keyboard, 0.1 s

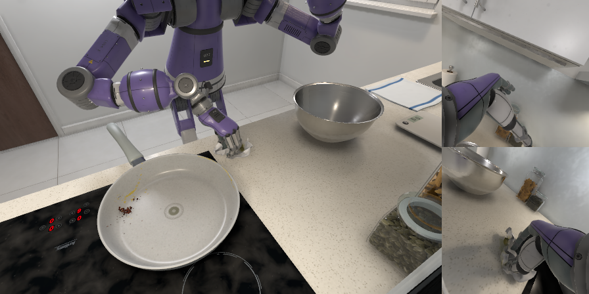R 15 472 573, 14 99 -2, 78 -12 -61, 21, tips 15 26 125, 21 62 125, 4 61 125, -13 63 122. L 307 56 630, -27 40 -88, -89 25 39, 96, tips 15 12 123, 21 -106 124, 4 -106 125, -13 -107 122. Camera 486, -2 63 77, 100 3 0

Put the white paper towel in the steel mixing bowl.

R> x12 middle 0 -1 0 ring 0 -1 0
